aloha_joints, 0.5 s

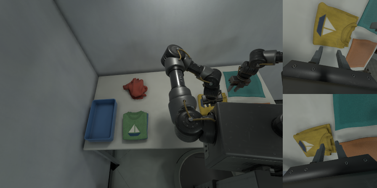R joints 91 14 -114 91 -59 6 -19, 512 -83 119, -7 14 -99, 11 -98 -15, 34. L joints 91 14 -116 127 -57 -25 23, 382 63 132, 12 -24 -96, 12 -96 25, 45. Torso joints 798. Base. Camera -161 329 1074, 53 19 -83, 13 -98 -14
[1.587, 0.253, -2.021, 2.215, -0.992, -0.438, 0.404, 0.41, 1.586, 0.238, -1.997, 1.584, -1.023, 0.107, -0.338, 0.31, 0.798, 0.000, 0.000, 0.000]

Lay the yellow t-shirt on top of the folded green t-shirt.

[1.428, 0.636, -1.966, 2.145, -0.688, -0.351, -0.156, 0.45, 1.540, 0.227, -2.006, 1.654, -1.009, -0.006, -0.277, 0.34, 0.798, 0.000, 0.000, 0.000]
